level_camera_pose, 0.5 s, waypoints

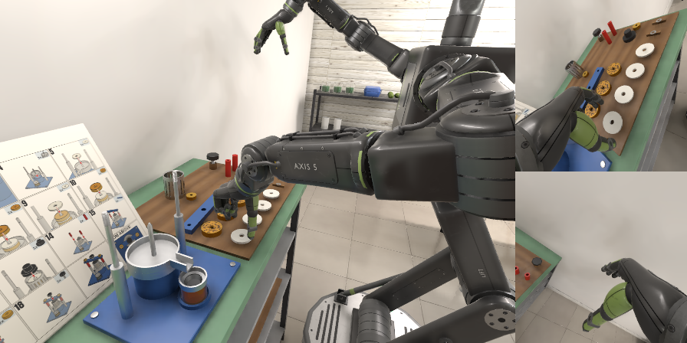R 50 1 1094, 0 100 0, -93 0 37, 96, tips 15 -12 123, 21 106 124, 4 106 125, -13 107 122, -28 104 102. L -25 359 514, 1 100 0, 55 0 -83, 72, tips 15 -4 125, 24 -91 126, 6 -91 125, -10 -40 66, -21 -39 60. Base. Camera 416, 2 41 91, 100 -4 0
R513500523500600500407500537096t500500500i500500500m500500500r500500500l500500500 L494590379501600500555500417072t500500500i500500500m500500500r500500500l500500500 B500500500

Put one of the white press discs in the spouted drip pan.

L494594379501600500555500417063t500496500i500503500m500506500
